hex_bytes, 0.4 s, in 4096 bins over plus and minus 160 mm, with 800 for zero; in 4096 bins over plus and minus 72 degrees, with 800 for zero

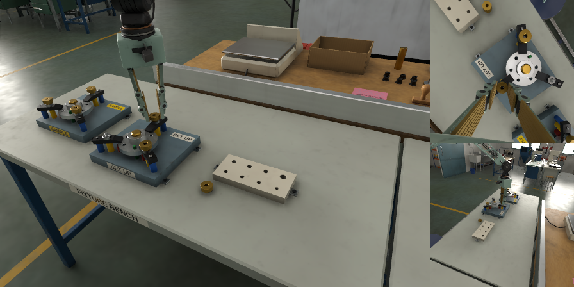R -218 459 830, 0 100 0, -96 0 -28, 33. Base. Camera 579, -3 58 81, 100 5 0

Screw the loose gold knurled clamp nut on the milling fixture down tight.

80080080080080489DBAB800800800
